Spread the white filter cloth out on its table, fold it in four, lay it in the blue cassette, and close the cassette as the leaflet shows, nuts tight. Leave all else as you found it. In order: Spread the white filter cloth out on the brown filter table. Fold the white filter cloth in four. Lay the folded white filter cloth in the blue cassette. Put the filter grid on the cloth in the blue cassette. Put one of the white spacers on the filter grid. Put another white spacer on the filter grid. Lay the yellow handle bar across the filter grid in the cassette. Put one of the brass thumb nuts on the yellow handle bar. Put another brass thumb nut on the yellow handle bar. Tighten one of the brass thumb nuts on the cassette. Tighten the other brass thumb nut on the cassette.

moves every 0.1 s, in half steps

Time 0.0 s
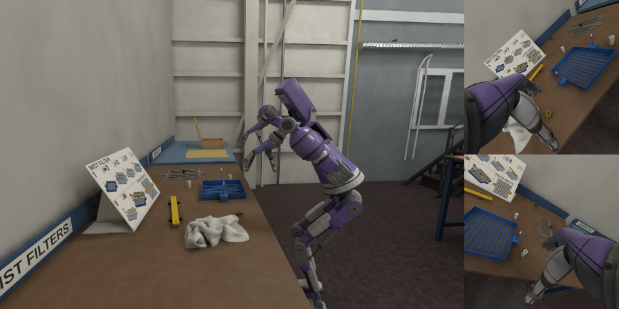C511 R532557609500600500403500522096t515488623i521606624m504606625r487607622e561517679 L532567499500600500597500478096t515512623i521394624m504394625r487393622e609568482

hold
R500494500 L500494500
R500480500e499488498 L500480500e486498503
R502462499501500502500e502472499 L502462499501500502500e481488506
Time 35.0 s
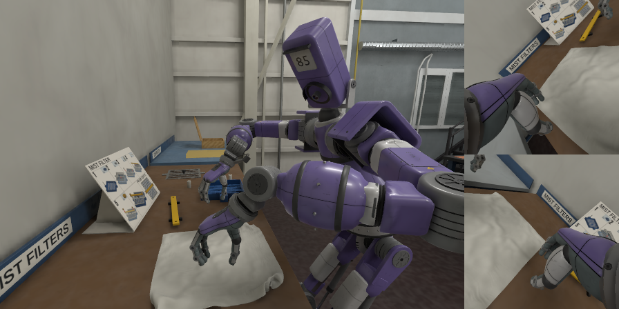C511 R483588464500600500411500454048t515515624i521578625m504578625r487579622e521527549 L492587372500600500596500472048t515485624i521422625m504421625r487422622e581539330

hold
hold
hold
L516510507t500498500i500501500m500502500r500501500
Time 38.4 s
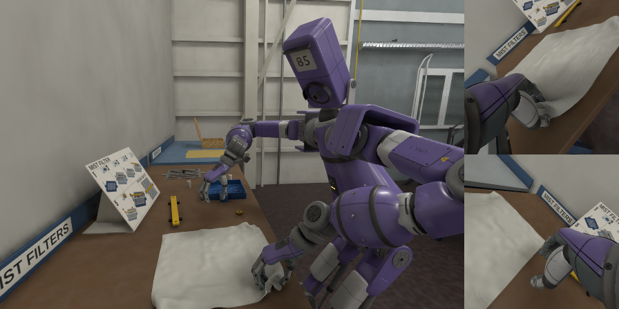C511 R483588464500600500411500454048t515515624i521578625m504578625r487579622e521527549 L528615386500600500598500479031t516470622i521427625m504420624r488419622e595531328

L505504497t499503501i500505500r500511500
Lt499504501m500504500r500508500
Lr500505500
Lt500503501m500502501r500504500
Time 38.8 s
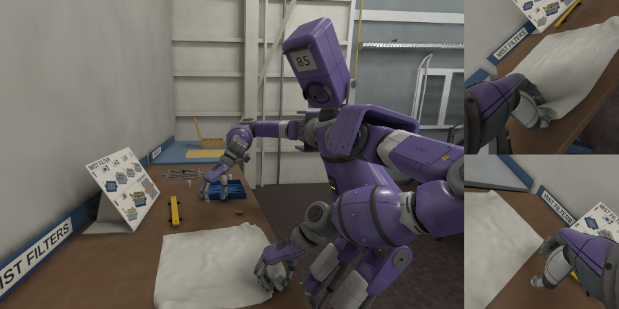C511 R483588464500600500411500454048t515515624i521578625m504578625r487579622e521527549 L529615385500600500598500479028t515473623i521432625m504427624r487432622e595530328

hold
hold
Lm500501500r500501500
Lt500502500r500501500
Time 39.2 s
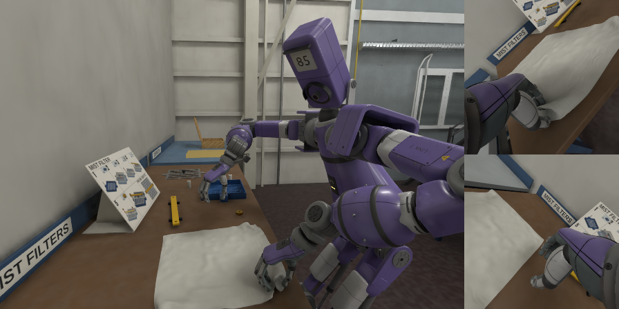C511 R483588464500600500411500454048t515515624i521578625m504578625r487579622e521527549 L529615385500600500598500479028t515474624i521432625m504428625r488435622e595530328

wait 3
L502502499
hold
hold
L502502499
L504500500
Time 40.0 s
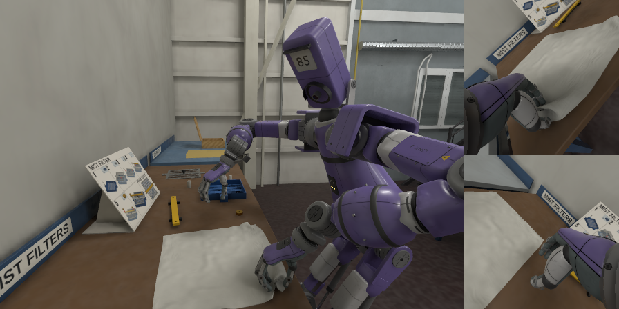C511 R483588464500600500411500454048t515515624i521578625m504578625r487579622e521527549 L529615385500600500598500479030t515475624i521432625m504429625r488435622e595530328

hold
hold
L502500499
hold
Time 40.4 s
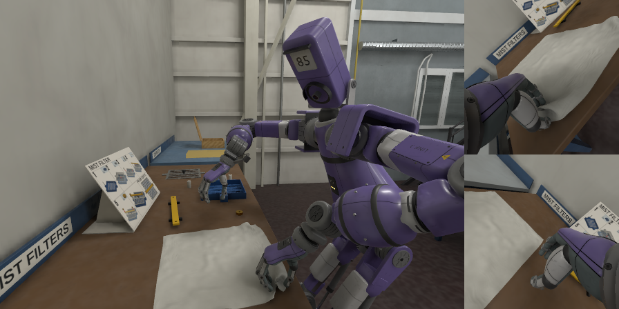C511 R483588464500600500411500454048t515515624i521578625m504578625r487579622e521527549 L530614385500600500598500479030t515475624i521432625m504429625r488435622e595530328

L504500498
hold
hold
L502500499
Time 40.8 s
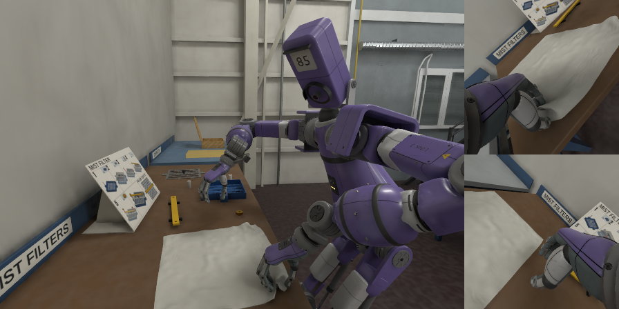C511 R483587464500600500411500454048t515515624i521578625m504578625r487579622e521527549 L530614385500600500598500479029t515475624i521433625m504429625r488435622e595529328

hold
hold
hold
R506506478500494500500 L500500500502500504500t500501500i500499500
R515514453500484500500 L500500500502502508500i500498501r500497500
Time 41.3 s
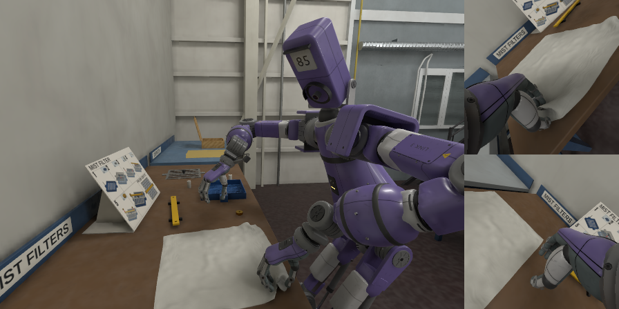C511 R483588463500600500412500453048t515515624i521578625m504578625r487579622e520527548 L530614385499600500598501479030t515476624i521432625m504429625r488435622e596529328

R525524420500472500500e466510446 L504500498503502514500t500501501i500497501r500494500
R530528401500464500500e461512433 L504498500503504519500r500494500
R533530390500460500500e460516419 L504498500504504520500t500501501i500499500
R535530389500460500500e464520415 L504500500504504520500
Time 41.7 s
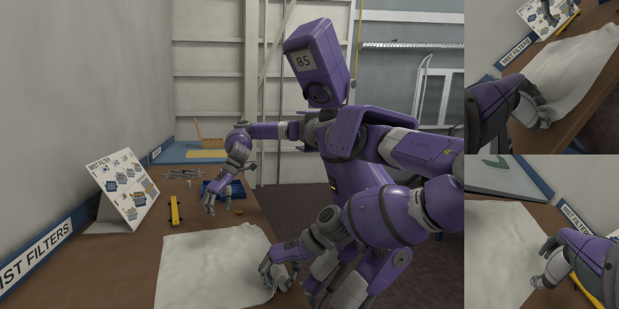C511 R489593444500600501425501434048t515515624i521578625m504578625r487579622e513530535 L531614385488599503597513477032t515476625i521430626m504429625r487429622e597526328

R533530390498462501500e470520412 L504502500506504519500t500501500
R535532389498462501500e474520407 L504504500506504519500t500501500
R533530390498462501500e481518408
R535532389500460500500e485518403 L500506500501502506500
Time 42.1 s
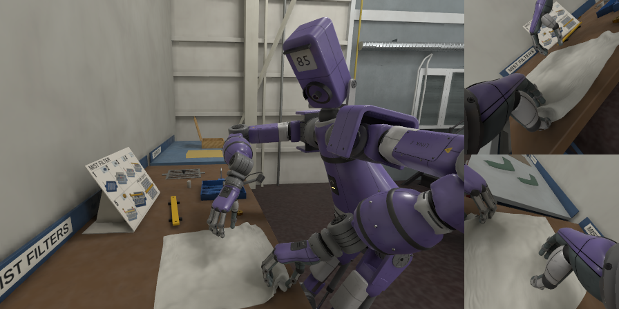C511 R496599422500600501445500416048t515515624i521578625m504578625r487579622e507534516 L531613385476597506594525475032t515476624i521429626m504429625r487429622e598524328

R533532393500460500500e493516404 Lt500502500
R531534399497460499500e498516405
R525542413497468499500
R519554435498478501500
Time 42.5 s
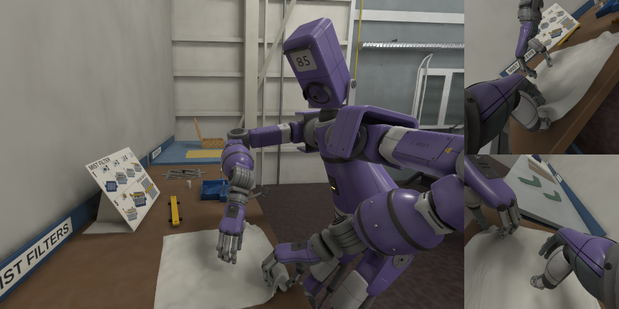C511 R502607402500600501469501405048t515515624i521578625m504578625r487579622e507537497 L531613385476597506593525475032t515476624i521429626m504429625r487429622e598524328

R509550463 Lt500503501
R502540487500496500500
R496522500
R492508502
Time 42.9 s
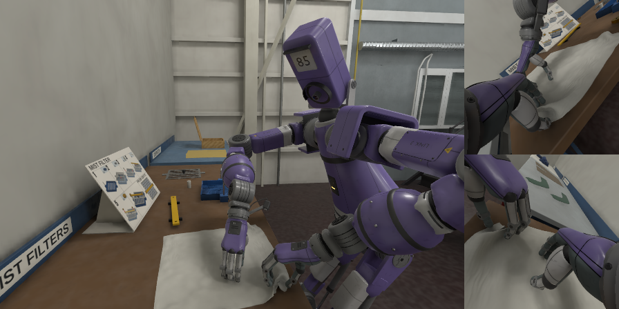C511 R504614397500600500475500403048t515515624i521578625m504578625r487579622e508542491 L531613385476597506593525475032t515477624i521429626m504429625r487429622e598524328

R481506503
R472506506m500501501 Lt501504501
R467506507
R468506508t498500500i500500501
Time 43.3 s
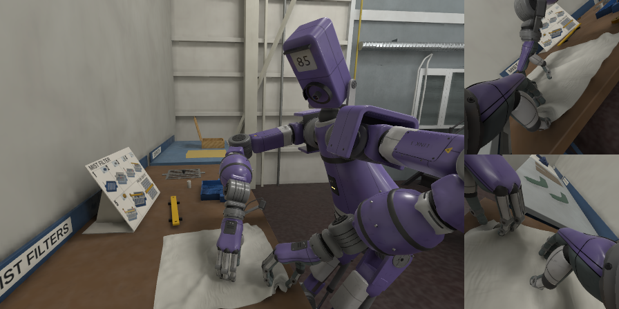C511 R500614397500600500475500403048t516515624i521578625m504578625r487579622e508542491 L531613385476597506593525475032t515476624i521429626m504429625r487429622e598524328

R468506508
R470506507
R479506507
Rt499501500
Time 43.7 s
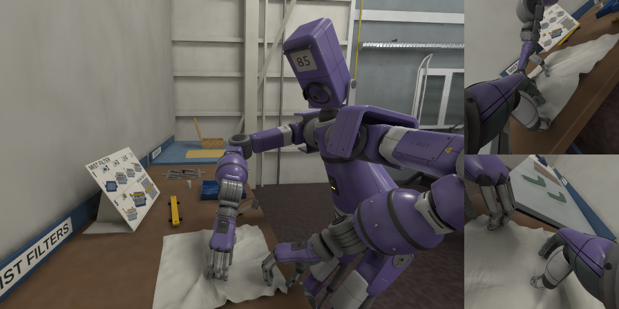C511 R495614398500600499475500403048t515515624i521578626m504578625r487579622e508542492 L531613385476597506593525475032t515477624i521429626m504428625r487429622e598524328

Ri499501500 Lt501505501
Lm500501500
hold
Lm500502500
R496504505t500501500i500499499r500498500e499494498 L497506499t501508500i500497500m500499500r500497500
R494492506m500499500r500499500e497486504 L495498498t501513500i500493500m500495500r500493500
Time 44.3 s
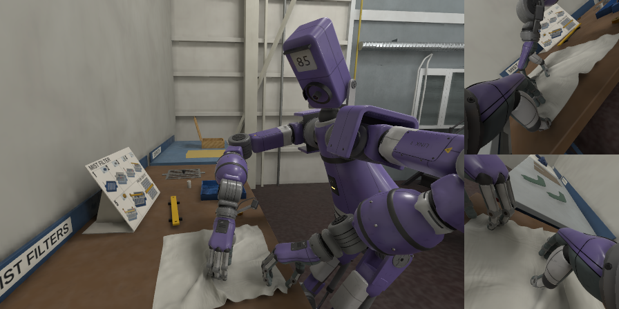C511 R495614398500600500475500403047t515516624i521578625m504578625r487578622e508542492 L531613385476597506593525475035t515478624i521428626m504427626r487427622e598524328

R496476509e496478509 L490490499t501514500m499494500
R497454515500502500500e493468520 L487476501t500512500m500496500
R496440525500504500500 L482464501t499502500
R492448548500516500500i500500501 L478462498t499495500
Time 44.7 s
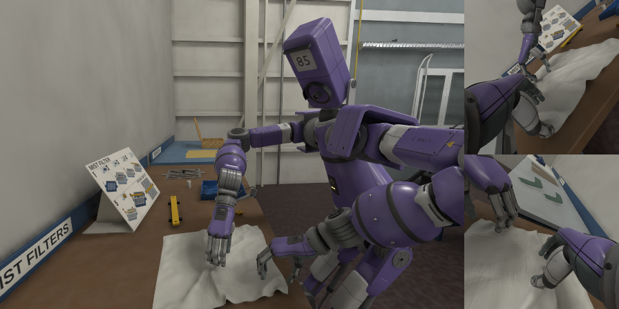C511 R494605402500600500472500404046t515517624i521577625m504578625r487578622e507536496 L528608385475597506593525475052t515490624i521423626m504422626r487422622e598521329

R486464569500528500500 L472464495t499494500e508488502
R481476581500536500500 L461466492500500496500t500495500
R483480585500536500500 L454468491497500490500
R481480586502536499500e508488573 L446470489496500489500
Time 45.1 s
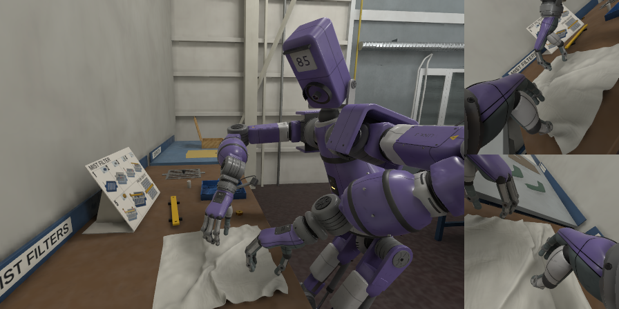C511 R490599419499600500450499414046t515517624i521577626m504578625r487578622e506532511 L520601383480598505594521474046t515484624i521423626m504422626r487422622e599520329

R480482588502536499500e512482576 L440470487497498486500
R482480588502536499500 L437472485497498486500
R484482587502536499500 L438476486496500484500
R482480588500536500500 L435476486496500484500
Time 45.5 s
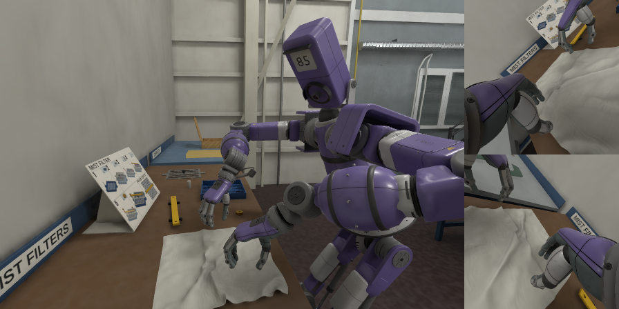C511 R487595437500600500429500430046t515517624i521577626m504578625r487578622e509530526 L507595380490599502596510475046t515484624i521423626m504422626r487422622e594527328

R482482588500536500500 L438476486497500486500
R480482588502536499500e527486565 L438474486497500486500
R483482582502534499500e525484555 L441476489495500487500
R489488554502522499500e518488536 L460484494497502490500
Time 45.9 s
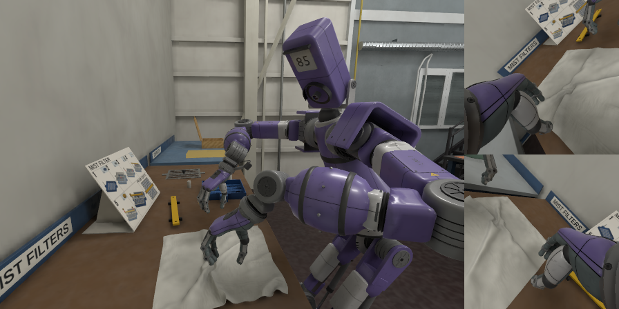C511 R483591454500600500414500449046t515517624i521577626m504578625r487578622e515528539 L495590378500600500597500474046t515484624i521423626m504422626r487422622e584542331

hold
hold
R501500497500500500500 L501502497
hold
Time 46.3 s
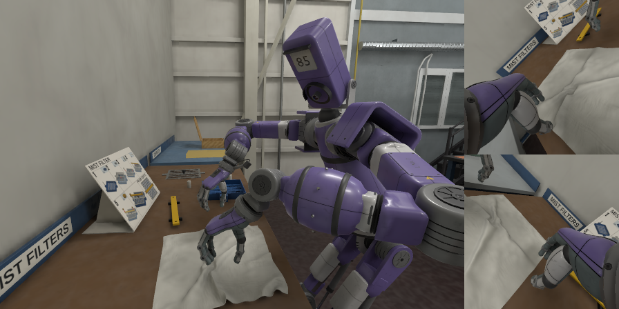C511 R483591455500600500413500450046t515517624i521577626m504578625r487578622e516528541 L495590377501600500597499474046t515484624i521423626m504422626r487422622e582544331

hold
R497508499500506500500 L500508500500492500500
R498516496500514500500 L501516497501484502500
R496524493500522500500 L499526494501476502500
